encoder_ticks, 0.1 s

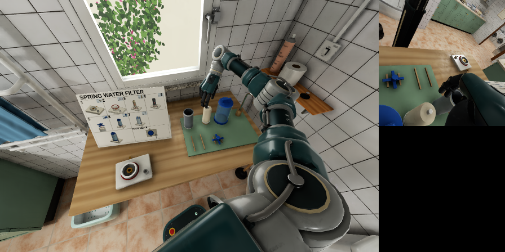R joints 68 58 -62 57 109 -108 -113, 509 -402 188, 0 0 -100, -42 91 0, 66, tips 15 7 124, 24 87 126, 6 87 125, -10 40 66, -21 39 59. Torso joints 806. Base. Head -31 53. Camera 117 -44 658, 51 -31 -80, -51 -86 0
2824,2706,1347,2693,3285,816,764,66,15,7,124,24,87,126,6,87,125,-10,40,66,-21,39,59,806,0,0,2048,1696,2651

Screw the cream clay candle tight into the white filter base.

2823,2700,1344,2687,3279,813,748,66,15,6,124,24,87,126,6,88,125,-10,40,66,-21,39,60,805,0,0,2048,1696,2651
